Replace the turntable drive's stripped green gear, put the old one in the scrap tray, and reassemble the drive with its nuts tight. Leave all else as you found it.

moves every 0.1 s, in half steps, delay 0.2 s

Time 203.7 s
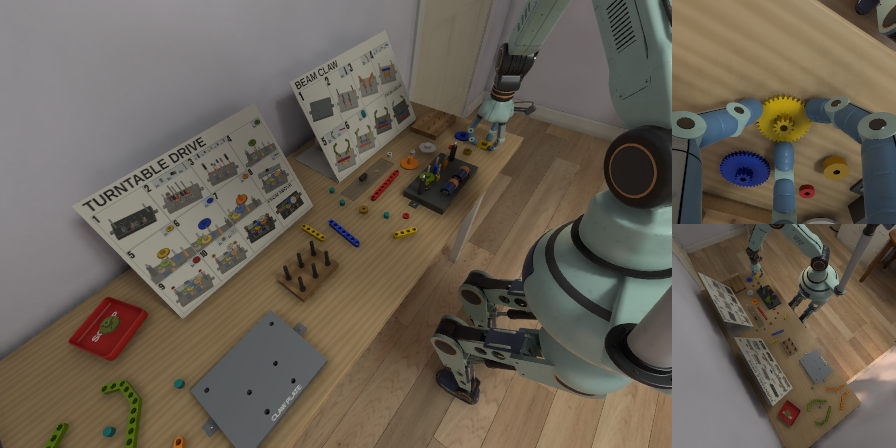C549 R610653462500600500432500426039t500472647i524514647m476514647e605519413

hold
Rt500503500i495497500m505497500
Rt500505498i494496497m506496497
Rt500505497i492495496m508496496
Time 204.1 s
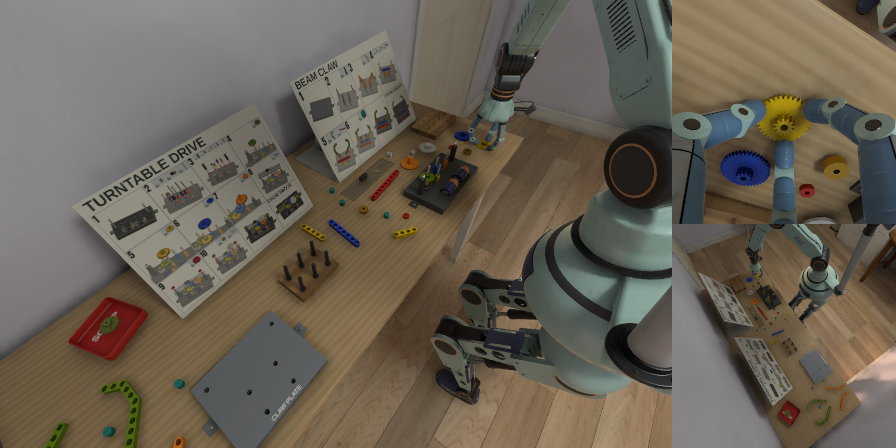C549 R610653462500600500432500426034t500475647i522513648m478513648e605518413

Rt500508497i491494496m509495496
Ri491495496m509495496
R500502500t500508498i490494496m510494496
Rt500508497i489494495m512494495
R500500500t500509497i487493495m513493495
Rt500510496i486492494m514492494
hold
Rt500512495i484491492m516491492
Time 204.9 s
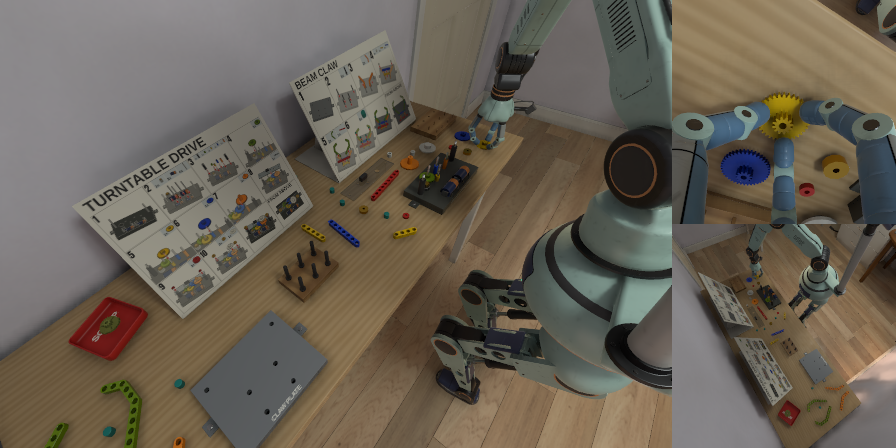C549 R610653462500600500432500426029t500478646i520511647m480511647e605518413

hold
Rt500513494i482490491m517490491
R500498500
R500492500
R500480500
R500468500
R500446500500506500500
